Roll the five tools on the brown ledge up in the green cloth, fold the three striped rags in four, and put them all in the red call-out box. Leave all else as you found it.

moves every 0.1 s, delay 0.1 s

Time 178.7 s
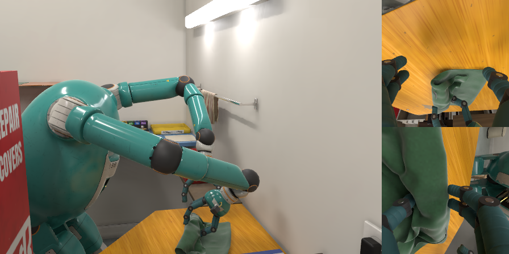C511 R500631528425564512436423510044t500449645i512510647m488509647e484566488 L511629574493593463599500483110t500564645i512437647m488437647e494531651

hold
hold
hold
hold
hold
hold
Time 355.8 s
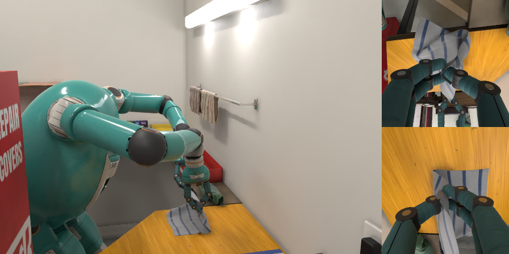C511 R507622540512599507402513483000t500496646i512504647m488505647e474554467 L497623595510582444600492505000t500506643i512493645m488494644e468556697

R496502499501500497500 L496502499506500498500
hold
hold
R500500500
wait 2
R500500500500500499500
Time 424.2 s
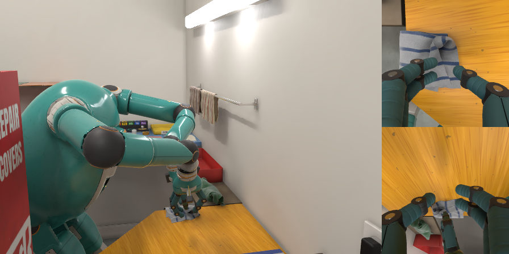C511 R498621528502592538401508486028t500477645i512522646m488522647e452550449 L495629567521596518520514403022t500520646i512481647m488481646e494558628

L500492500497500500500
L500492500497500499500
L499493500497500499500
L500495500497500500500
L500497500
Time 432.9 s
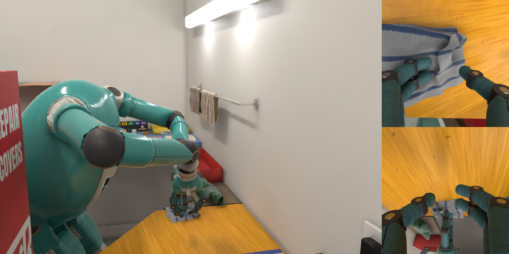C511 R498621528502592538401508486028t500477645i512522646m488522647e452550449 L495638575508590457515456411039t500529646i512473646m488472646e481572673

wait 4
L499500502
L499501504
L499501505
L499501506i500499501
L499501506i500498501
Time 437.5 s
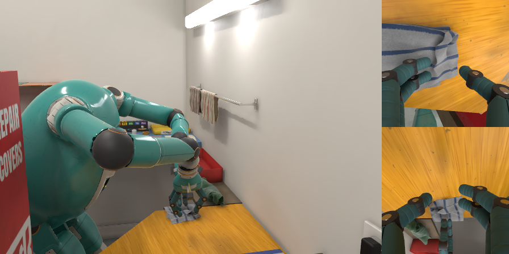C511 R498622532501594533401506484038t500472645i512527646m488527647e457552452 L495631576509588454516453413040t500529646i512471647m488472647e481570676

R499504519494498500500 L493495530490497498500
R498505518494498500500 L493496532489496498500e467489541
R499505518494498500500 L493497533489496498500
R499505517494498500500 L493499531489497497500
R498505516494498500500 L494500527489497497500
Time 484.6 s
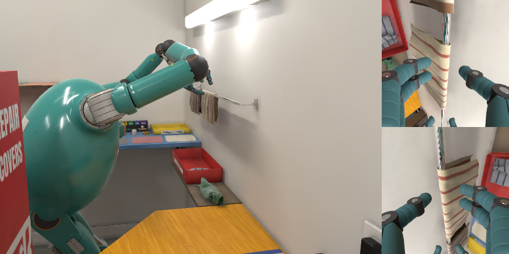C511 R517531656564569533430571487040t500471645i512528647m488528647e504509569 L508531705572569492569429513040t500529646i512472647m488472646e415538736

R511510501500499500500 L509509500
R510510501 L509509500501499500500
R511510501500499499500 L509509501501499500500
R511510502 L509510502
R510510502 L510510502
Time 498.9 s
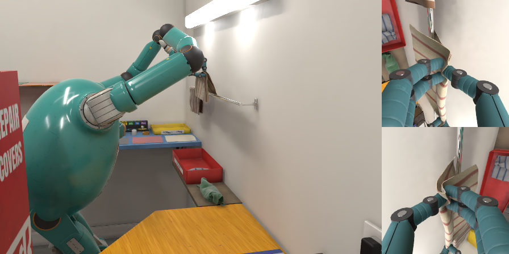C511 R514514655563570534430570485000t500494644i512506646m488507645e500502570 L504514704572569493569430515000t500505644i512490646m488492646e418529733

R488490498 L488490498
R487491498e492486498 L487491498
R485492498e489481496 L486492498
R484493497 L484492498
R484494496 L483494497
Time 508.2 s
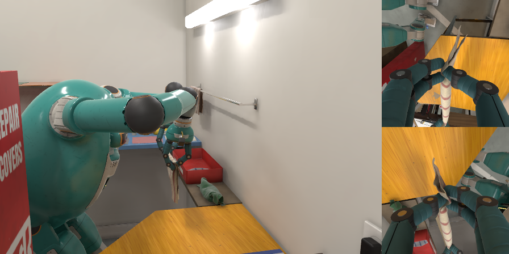C511 R487588546483597518402486484000t500494644i512506646m488507646e473534465 L479588595490597477598514516000t500504643i512491646m488492646e482554679

hold
hold
hold
hold
hold
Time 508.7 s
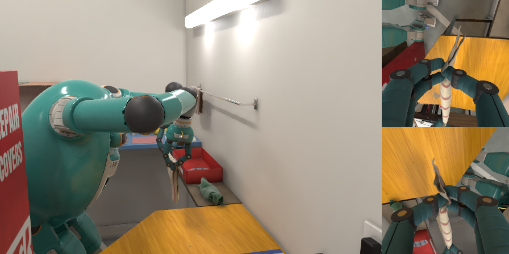C511 R487588546483597518402486484000t500494644i512506646m488507646e473534465 L479588595490597477598514516000t500504643i512491646m488492646e482554679

hold
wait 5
R497503499500500501500 L497502499500500501500
R493506498500500502500 L493505498500500502500
R490509496499500503500 L490509497499500503500
R489511496499501503500 L488512496499499503500
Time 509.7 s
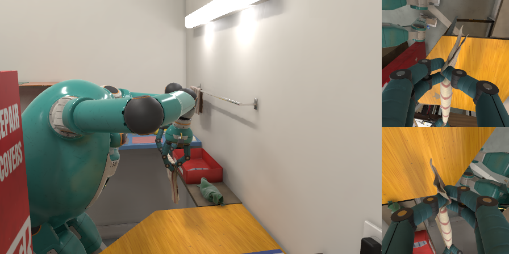C511 R486589546482597518403485484000t500494644i512506646m488507646e473534465 L477589594489597477598515516000t500504643i512491646m488492646e482554679

R489513496500501504500 L488514496499499504500
R489515496500500505500 L489515496499499505500
R490516496499500505500 L491515496499499505500
R493517497499500505500 L492516497499500505500
R495517498499500505500 L495516498499500505500
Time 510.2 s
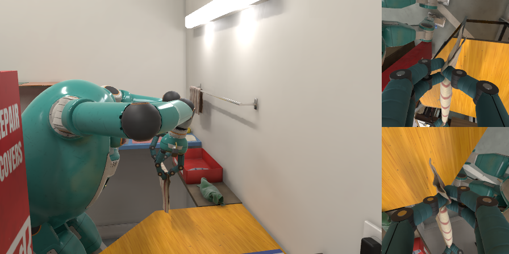C511 R480596544475595517404478484000t500494644i512506646m488507646e471538463 L472596592483595475596522517000t500504643i512491646m488492646e481561678

R497517499499501505500 L497517499499499505500
R499517499499501505500 L499517500499499505500
R501518500499500505500 L501518500499500505500
R504518501499500505500 L504518501499500505500
R506518501499500505500 L507518501499500505500
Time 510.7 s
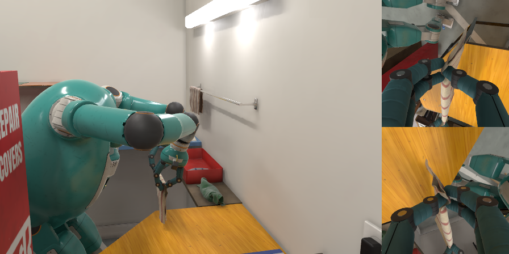C511 R478605543466593516406468486000t500494644i512506646m488507646e473544464 L470605592474593474593531518000t500504643i512491646m488492646e478568679

R509515501500500504500 L509515502499500504500
R512512502500500502500 L511512502500500503500
R515510503500500501500 L514510503
R517509504500500501500 L517509503500500501500
R518508503499500501500 L518508503
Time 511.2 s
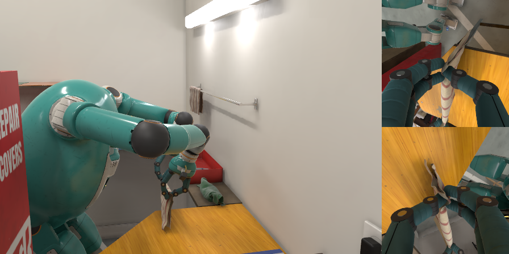C511 R483613543460590515409462486000t500494644i512506646m488507646e476550468 L474613592466590473591539517000t500504643i512491646m488492646e476572680

R518508503499500501500 L518508503499499501500
R517509503 L517509503
R516511503500500501500 L516510503500500501500
R515512503 L515511502
R515512503500500501500e507504511 L515512502500500501500
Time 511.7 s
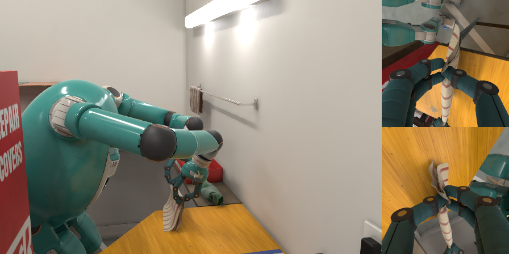C511 R493619545457589514410459486000t500494644i512506646m488507646e480554474 L484619594464589472589541517000t500504643i512491646m488492646e476573679

R514512502 L515513502
R514512503 L514513503
R514512502499500501500 L514513503500500501500
R513513502 L513513502
R513514502 L513514502
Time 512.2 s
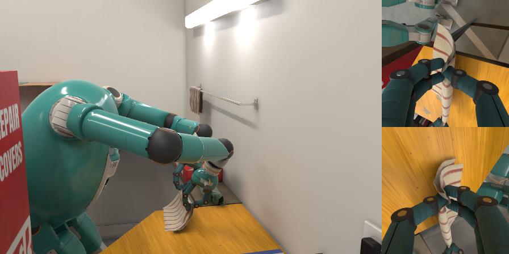C511 R501625547455588514411457486000t500494644i512506646m488507646e484557481 L492625596463588472589543517000t500504643i512491646m488492646e477576676

R512514502500500501500 L512514502500500501500
R511515503 L511514502
R511515502500500501500 L511515502499500501500
R510514502500501501500 L510514502499500501500
R509512502500501501500 L508513501500500501500
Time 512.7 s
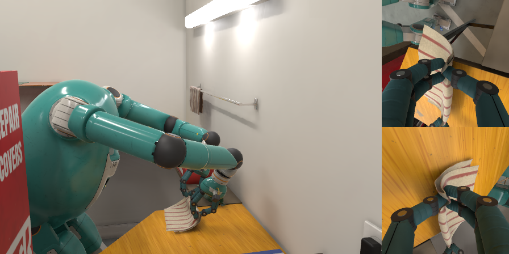C511 R507633548453587514412455486000t500494644i512506646m488507646e486562488 L499633597460587471588545517000t500504643i512491646m488492646e477578673

R507510501500500501500 L506510501500499501500
R504507501 L505507501
R502504501 L503503501500500500500
L501501500
hold
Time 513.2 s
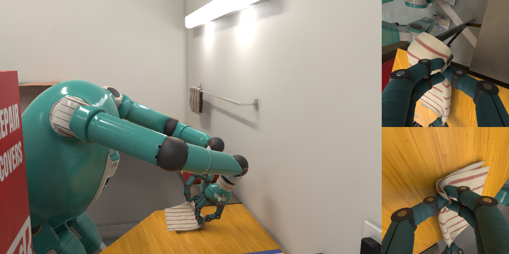C511 R511638548452586514413453487000t500494644i512506646m488507646e487565492 L502638597459586471587547517000t500504643i512491646m488492646e478580671

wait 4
Rt500506497i500495497m500495497 Lt500495497i500506497m500505497
Rt500497500i500503500m500502500 Lt500504500i500499499m500498499
Rt500490502i500509501m500508501 Lt500511502i500494500m500493501
Rt500489502i500510501m500509501 Lt500512503i500493501m500492502
Rm500507501 Lt500509502
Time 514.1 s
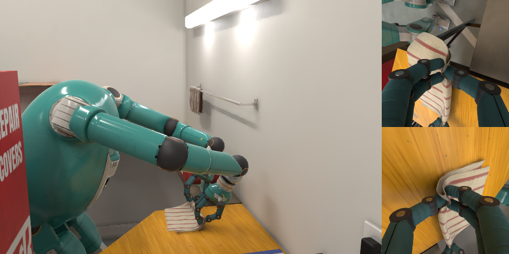C511 R511638548452587514413453487001t500491644i512509646m488510646e487565492 L502638597459587471587547517002t500509644i512489645m488490645e478580670

Rm500503500
Ri500501500 Lt500501500m500499500
hold
hold
hold
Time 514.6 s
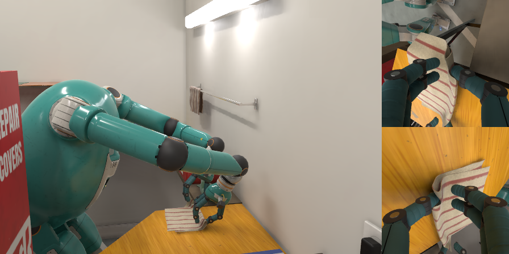C511 R511638548452587514413453487016t500483645i512516647m488516646e487565492 L502638597459587471587547517016t500517646i512484647m488484647e478580670

hold
R506493500t500492500i500508500m500508500 L506493502t500507500i500493500m500493500
R511485500t500488500i500512500m500512500 L510485504t500516500i500484500m500484500
R507481501500499498500 L506479507498499496500t500523500i500477500m500477500
R500482502500499495500 L499478510496499490500t500520500i500479500m500479500
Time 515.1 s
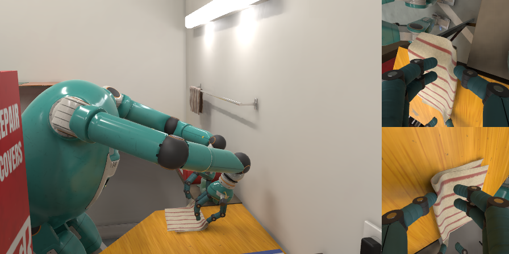C511 R513635548452587514412454487029t500476646i512522647m488522646e488563493 L504635598459587471587547517029t500524646i512478647m488478647e479578670

R495482504501499492500 L493478512495498486500
R491485506502499492500 L489481513495498485500
R491492506501499493500 L489488512494501485500
R492497506501499494500 L490496509494504485500
R492500506501500496500 L492500508495505485500
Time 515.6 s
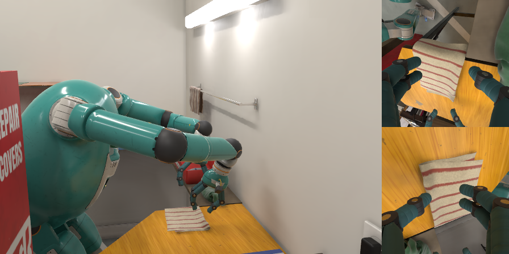C511 R511627551463592514408465484040t500471646i512528647m488528646e486558486 L501625604482591462596525515069t500544646i512457647m488457647e470573687

R491501506501500497500 L492501508495506484500
R491501506501500496500 L492502508495507484500
R492501507501500496500 L492503507496507485500
R492502507501500497500 L493503507496507485500
R492502507501500497500 L493503507495507485500
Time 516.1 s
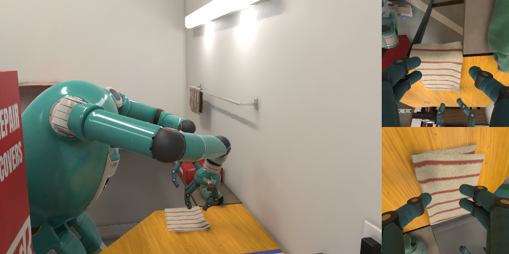C511 R506627554471594516405473483040t500471646i512528647m488528646e485557483 L497625608504589455600497502070t500544646i512457647m488457647e459572699

R492502508501500496500 L493503506495507484500
R492501508501500496500 L493503505495507484500
R493502507500500496500 L493504505495507485500
R493502507500500496500 L493505505496507485500
R493502507501500496500 L493505505496507484500
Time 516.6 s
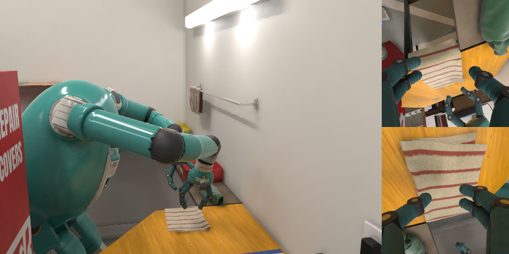C511 R502628558477596517403480483040t500471646i512528647m488528646e485557483 L494627611522581446594467490070t500544646i512457647m488457647e446572708

R494502507501500496500 L493504504495507484500e477496511
R495503506501500497500 L494505504495506484500e478496509
R495503507501500497500 L494506504495506484500e479499507
R495503506 L493507503495507485500e479503506
R494504506500500498500 L493508503496507485500e480505504
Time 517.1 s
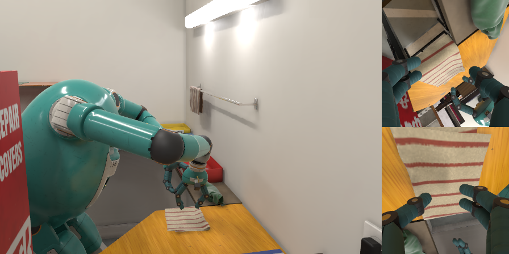C511 R499630562484597518402487483040t500471646i512528647m488528646e485558483 L491629613537567436578440482070t500544646i512457647m488457647e434570713

R495503506500500497500 L494509504496507484500
R495504506501500497500 L494510503495507484500
R495505505501500498500 L494511503495507485500
R496505505500500498500 L494512502495507485500
R496505506500500497500 L494513502495506484500
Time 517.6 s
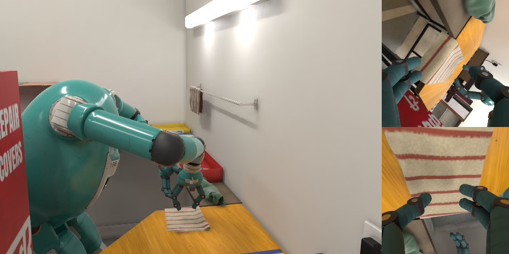C511 R497632565488597519402492483040t500471646i512528647m488528646e485559484 L487633614544549425554419479070t500544646i512457647m488457647e424573714

R496505506501500497500 L494513502496506484500e496510497
R496506505501500497500 L494514502496507484500
R496506504 L496514502496507484500
R497506504500500498500 L495514501496506486500e510509494
R498505504500500498500 L496512500496505488500e512508494
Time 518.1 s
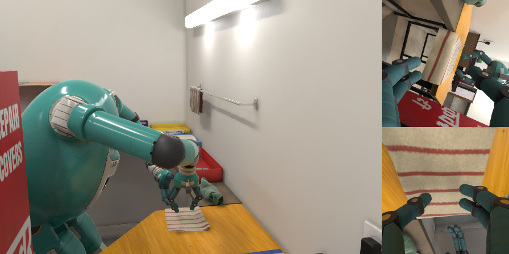C511 R495635568493598520402497483040t500471646i512528647m488528646e485562485 L484640615545529416525405481070t500544646i512457647m488457647e423578712

R498504503500500498500 L497509500497505490500e510507494
R499503502 L498507500498504493500e506506496
L499504500e504503498
L499502500500500499500e501501499
hold
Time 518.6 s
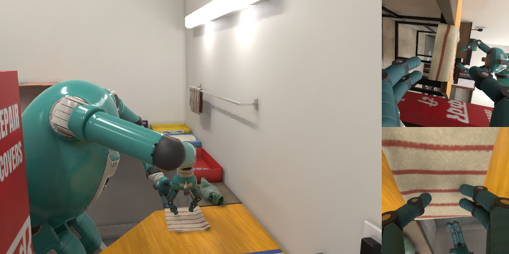C511 R494637570496598520401499483040t500471646i512528647m488528646e485563487 L483645615543517411508402485070t500544646i512457647m488457647e428582710

L500500500
hold
hold
hold
L500499500
hold
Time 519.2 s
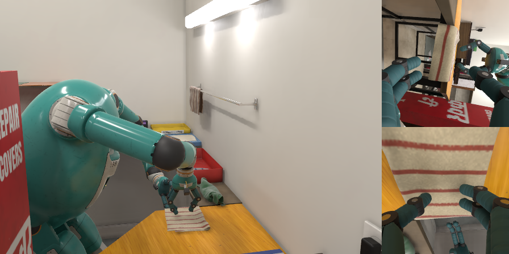C511 R494637570496598520401499483040t500471646i512528647m488528646e485563487 L483645615543517411508402485070t500544646i512457647m488457647e428582710

hold
hold
L501501498
L502502496
L504504493
L505505491
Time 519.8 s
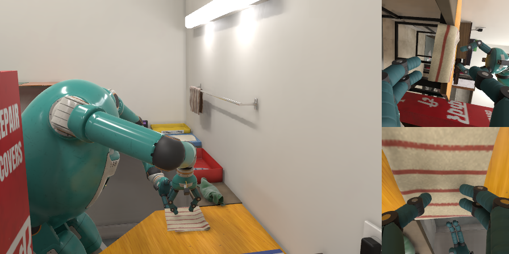C511 R494637570496598520401499483040t500471646i512528647m488528646e485563487 L483645614543517411508402485070t500544646i512457647m488457647e428582709

L505505490
L506505489
R500500501 L505504488e509507493
L505503487e510506494
R500500500 L505502487
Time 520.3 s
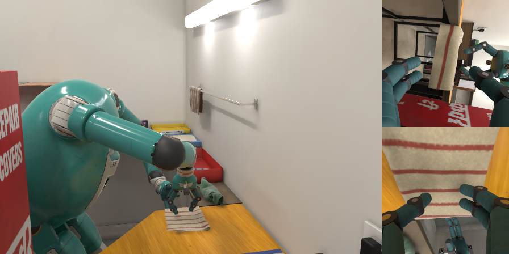C511 R494637570496598520401499483040t500471646i512528647m488528646e485563487 L486647608543517411508401485070t500544646i512457647m488457647e431587706

L504503487
L504501487
L504502486
L504501486
L503501486
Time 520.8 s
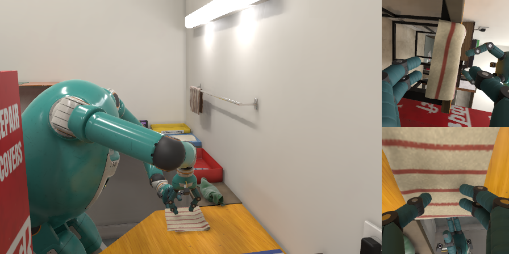C511 R494637570496598520401499483040t500471646i512528647m488528646e485563487 L489649600543517411508401485070t500544646i512457647m488457647e434591702

L503500487
L503499488
L502496490
L501492492
L500490496
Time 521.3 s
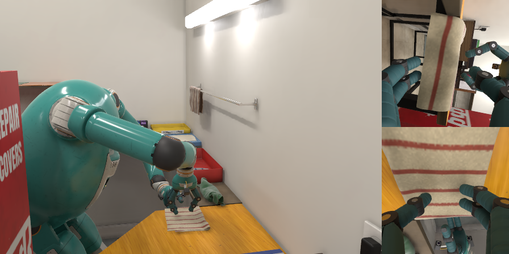C511 R494637570496598520401499483040t500471646i512528647m488528646e485563487 L490648594543517411508402485070t500544646i512457647m488457647e435595699

L500489499
L500491501
L500493501
L500496501
L500498500500501499500
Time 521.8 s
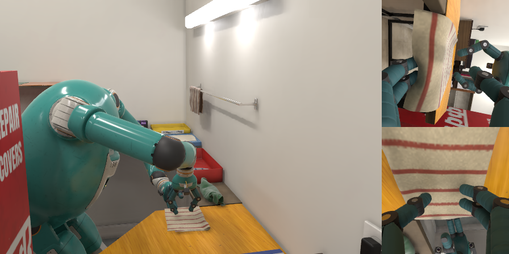C511 R494637570496598520401499483040t500471646i512528647m488528646e485563487 L490643593543517411508402485070t500544646i512457647m488457647e434594700

hold
L501500500500500500500
L500501500
Lt500492500i500508500m500508500
L499500502t500488500i500512500m500512500
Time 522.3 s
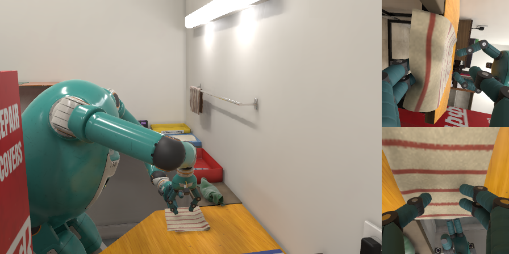C511 R494637570496598520401499483040t500471646i512528647m488528646e485563487 L490643593543517411508402484069t500544646i512457647m488457647e434593701

L499499503t500488500i500512500m500512500
Lt500488500i500512500m500512500
L500499502t500488500i500512500m500513500
L500499503t500497499i500502499m500503499
L500499502t500492497i500506498m500507498
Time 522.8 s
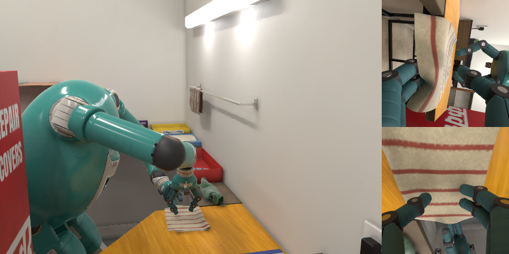C511 R494637570496598520401499483040t500471646i512528647m488528646e485563487 L490643595543518411508402484034t500525646i512475647m488473648e434593701

L499498502t500491497i500507498m500510497
L499498502t500491498m500511498
L499499502m500506499
L500499502t500496500i500504500m500504500
L500499502t500506503i500498502m500497502
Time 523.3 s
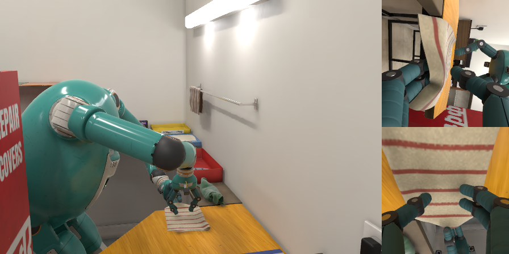C511 R494637570496598520401499483040t500471646i512528647m488528646e485563487 L489642596543517411508402484016t500515643i512482645m488482645e434592702

L500499502
L499498502t500506502m500497501
L499498502
L500498502
L500498501
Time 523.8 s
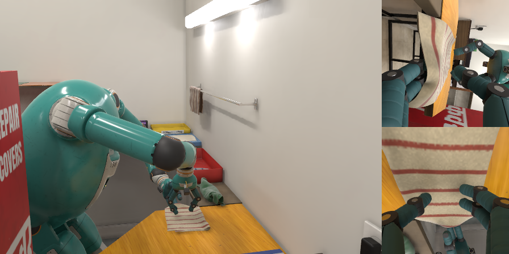C511 R494637570496598520401499483040t500471646i512528647m488528646e485563487 L489641597543517411508402484025t500521646i512480647m488480647e434590703

L500499500500499500500
hold
hold
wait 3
L499501500
hold
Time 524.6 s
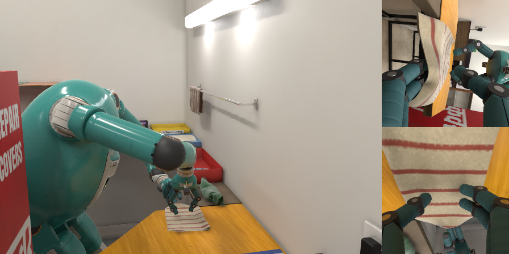C511 R494637570496598520401499483040t500471646i512528647m488528646e485563487 L489640597543517412508402484025t500521646i512480647m488480647e433590703

hold
hold
L500501500t500494500i500505500m500505500
L500502500
L500502500t500494500i500505500m500505500
L500502500t500494500i500506500m500505500
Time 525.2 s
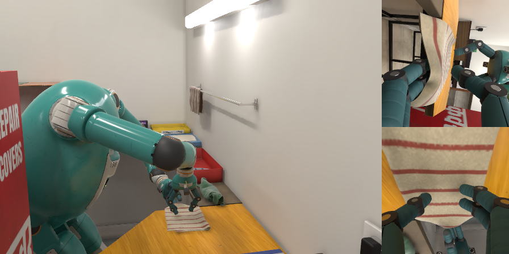C511 R494637570496598520401499483040t500471646i512528647m488528646e485563487 L489641597543517412508402484016t500517646i512484647m488483647e433591703

L500503500t500494500i500505500m500505500
L500503500t500494500i500506500m500505500
L500502500t500494500i500506500m500506500
L500502500t500494500i500506500m500506500
L500502500t500494500i500506500m500506500
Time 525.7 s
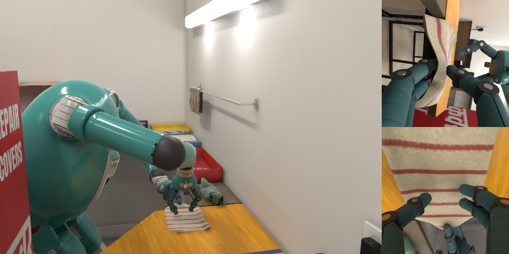C511 R494637570496598520401499483040t500471646i512528647m488528646e485563487 L489643597543517412508402485000t500508646i512491647m488491647e433591703

Lt500494499i500506499m500506499
Li500508499m500507499
Lt500494497i500506498m500505498
Lt500487494i500511495m500510496
Lt500480490i500516492m500514493
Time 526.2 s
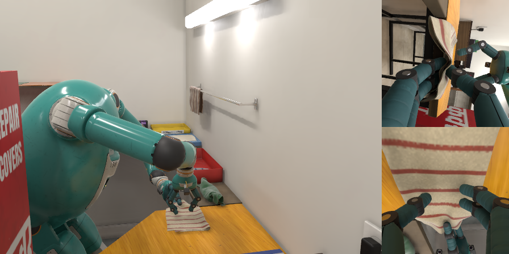C511 R494637570496598520401499483040t500471646i512528647m488528646e485563487 L489643597543517412508402485000t500507647i512494649m488494648e433592702

Lt500478488i500517491m500516492
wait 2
R500498498501500499500 L500499501
R501495495 L499498503501501500500i500517492
R501491491501500499500 L498497504502501501500
R501489489502500499500 L498496505502500501500
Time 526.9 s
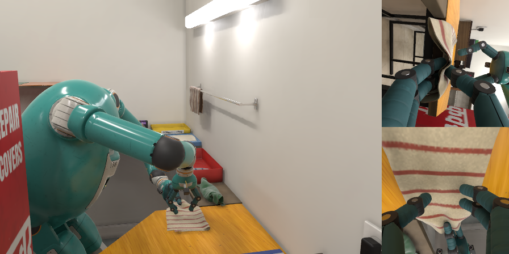C511 R494636569497598521401500483040t500471646i512528647m488528646e485563485 L489643598543518412508402484000t500506647i512493648m488495647e433591703

R501488487502501499500e494488484 L499495507502500500500
R501489485502501499500e493487483 L498495508502500500500
R502490484502500498500 L498495508502500500500
R502492483503500499500 L498495508503500500500
R501494483503500499500 L498494508503500501500
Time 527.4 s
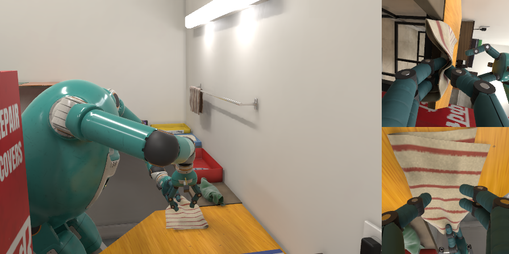C511 R495630562499597524401504484040t500471646i512528647m488528646e481557476 L488640601543522412509402480000t500506647i512493648m488495647e432586706

R501495482503501499500 L498494508503501501500
R502495482503501500500 L498495509503501500500
R502495482503500500500 L498494509503500500500
R502496482503500500500 L498495509503500501500
R502496481503500500500 L498494509503500501500
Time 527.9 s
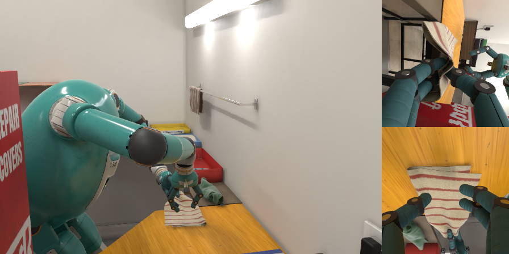C511 R496627552501595530401506484040t500471646i512528647m488528646e473553466 L487637606542528414509404474000t500506647i512493648m488495647e431580710

R502497481503500499500 L499494510503500500500
R501497480502501499500 L498495510503500500500
R501497480502501500500 L498495510503500501500
R502498480503500500500 L498495510503500501500
R502499481503500500500 L498495509502500500500
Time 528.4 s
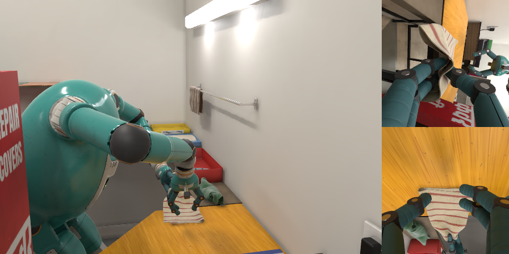C511 R496625541502594534401507486040t500471646i512528647m488528646e465549457 L485634611542533415511406468000t500506647i512493648m488495647e429573713

R502499482503500499500 L498496509502500500500
R501500486 L499496507502500500500
R501500490501501500500 L500497505
hold
hold
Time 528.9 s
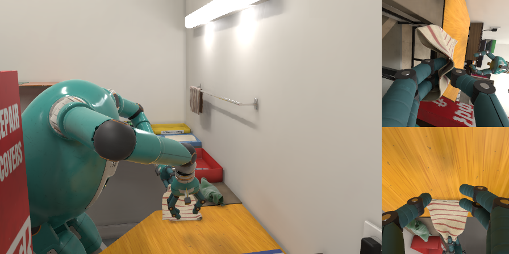C511 R497624533503592538401509486040t500471646i512528647m488528646e458546452 L485632615542536417511407465000t500506647i512493648m488495647e429567715

R500500500
hold
L500500501501500500500
L499499504
L498499508502500501500
L498498509503500501500
